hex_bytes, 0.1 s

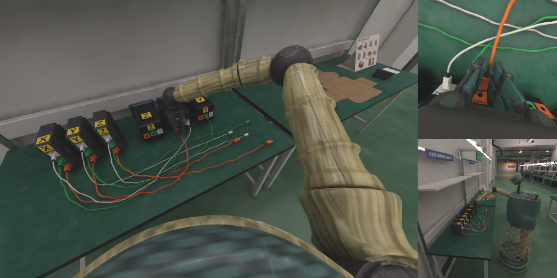R -172 609 628, -1 100 2, -88 0 -47, 18. Base. Head -8 47. Camera 679, 0 73 68, 100 0 0

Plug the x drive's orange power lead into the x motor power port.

7E17F77FD800800800FFF800800800800800
